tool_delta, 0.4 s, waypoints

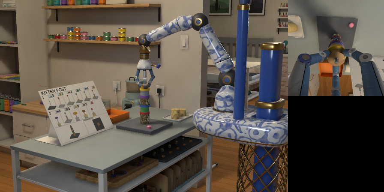R 4 369 2262, 1 100 0, -87 0 -50, 37, tips 0 -26 146, 25 12 146, -23 12 146. Base. Camera 620, 0 19 98, 100 0 0

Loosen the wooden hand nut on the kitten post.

R500502499500499393485t500512495i481491492m519495492 B500500500
